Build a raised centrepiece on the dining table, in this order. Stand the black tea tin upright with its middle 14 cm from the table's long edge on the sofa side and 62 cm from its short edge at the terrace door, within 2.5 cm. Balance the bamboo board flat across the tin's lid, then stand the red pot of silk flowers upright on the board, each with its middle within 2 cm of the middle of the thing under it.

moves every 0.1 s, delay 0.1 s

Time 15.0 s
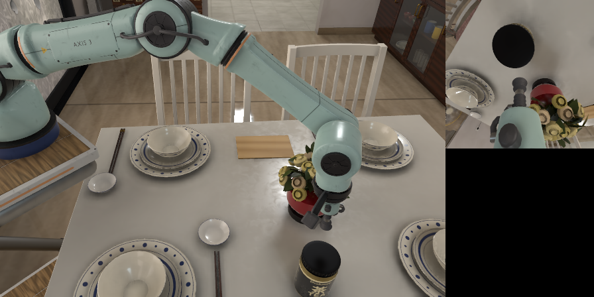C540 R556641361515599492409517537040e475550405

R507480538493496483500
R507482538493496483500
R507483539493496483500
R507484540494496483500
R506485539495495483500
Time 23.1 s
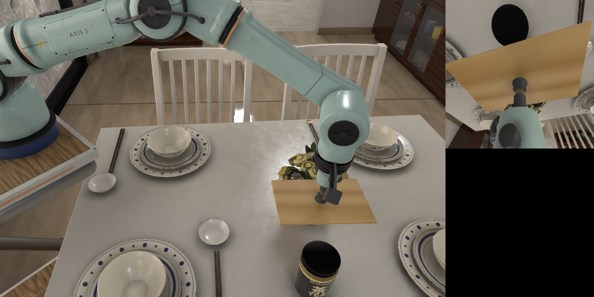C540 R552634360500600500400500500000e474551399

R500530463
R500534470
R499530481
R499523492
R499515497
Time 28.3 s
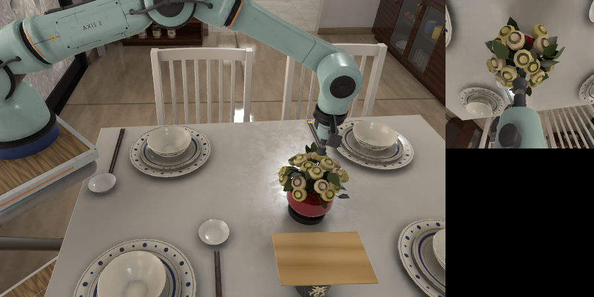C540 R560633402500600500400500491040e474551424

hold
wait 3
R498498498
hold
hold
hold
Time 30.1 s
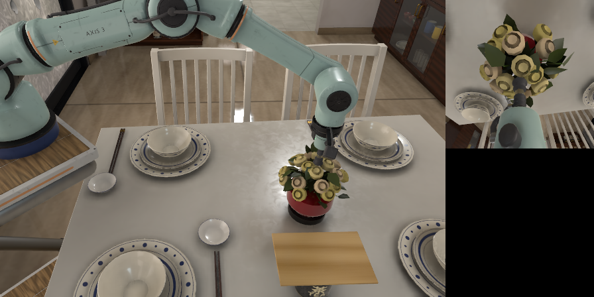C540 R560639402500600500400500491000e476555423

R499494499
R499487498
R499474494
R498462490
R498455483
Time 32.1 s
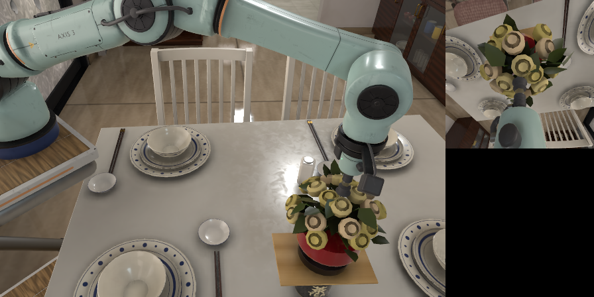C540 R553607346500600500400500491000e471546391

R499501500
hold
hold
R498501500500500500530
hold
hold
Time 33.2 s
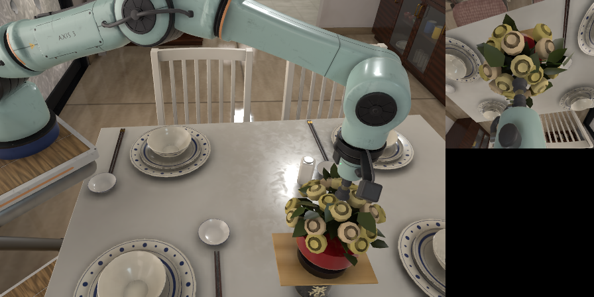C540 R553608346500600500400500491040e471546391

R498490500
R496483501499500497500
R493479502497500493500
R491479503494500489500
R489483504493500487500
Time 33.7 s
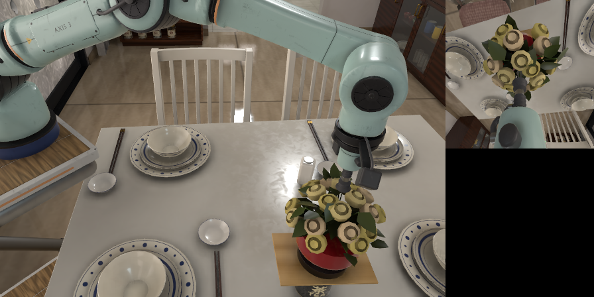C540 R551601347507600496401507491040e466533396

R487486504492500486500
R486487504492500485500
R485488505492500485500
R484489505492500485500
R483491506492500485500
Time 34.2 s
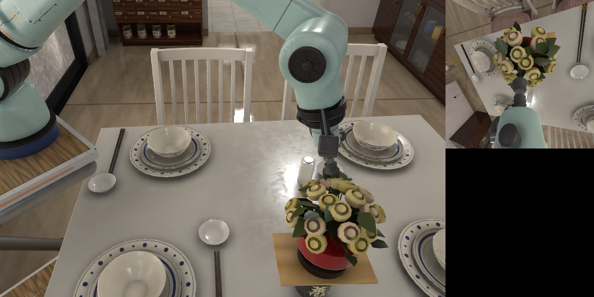C540 R544595349534592482406532488040e454514409

R483492506492500485500
R483492506492500485500
R483493505492500485500
R483493505492500485500
R483493506492500485500
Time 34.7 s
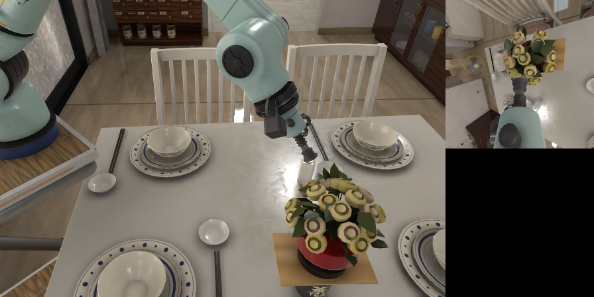C540 R536591352559575469419556481040e443503416

R483492506493500486500
R484491506494500489500
R486492505496500493500
R488494504498500496500
hold
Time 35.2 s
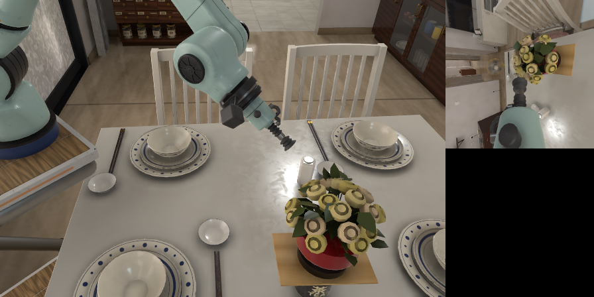C540 R528588355572558462432568474040e435497417

R497498501
hold
hold
hold
hold
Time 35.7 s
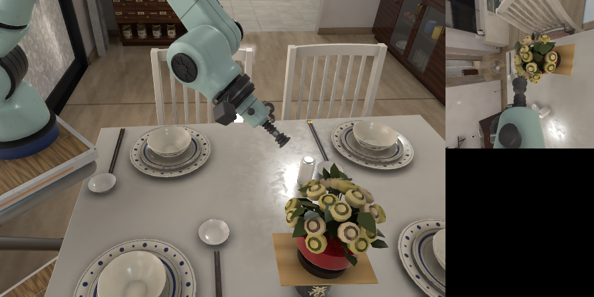C540 R527587356573557462432569474040e435497417

hold
hold
hold
hold
hold
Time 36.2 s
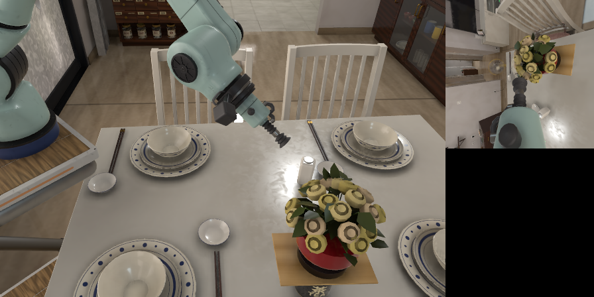C540 R527587356573557462432569474040e435497417

done
